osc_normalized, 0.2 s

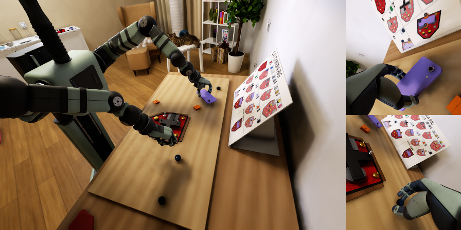R 530 -110 78, 0 0 -100, 94 34 0, 21, tips 12 22 105, 20 56 105, 5 57 106, -8 34 55. L 604 292 55, -1 0 -100, -70 -72 0, 53, tips 13 -9 105, 19 -74 105, 5 -74 105, -9 -37 47. Base. Camera 743 -467 590, -32 68 -66, 94 32 -11

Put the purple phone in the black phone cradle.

[0.000, 0.000, 0.000, 0.000, 0.000, 0.000, 0.48, 0.000, 0.000, 0.000, 0.000, 0.000, 0.000, 0.000, 0.000, 0.000, 0.000, 0.000, 0.000, -0.027, -0.064, 0.021, -0.001, 0.006, -0.229, 0.07, 0.000, 0.000, 0.000, 0.000, 0.000, 0.000, 0.000, 0.000, 0.000, 0.000, 0.000, 0.000, 0.000, 0.000, 0.000]
